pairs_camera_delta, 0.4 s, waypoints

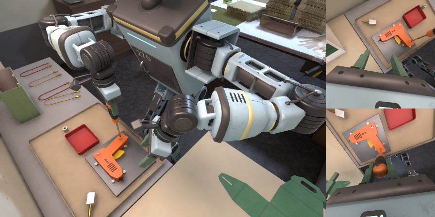R -180 1 668, 0 70 72, -59 -58 56, 32. L -59 139 576, -50 61 61, -1 -71 70, 60. Base. Camera 712, 1 -70 -71

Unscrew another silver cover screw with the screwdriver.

R: position x=-1 y=-1 z=+0 rotation rx=-0.5 ry=+37.4 rz=+38.4 grip=-32 | L: position x=+0 y=+0 z=+0 | base forward=+0 left=+0 turn_left=+0.0
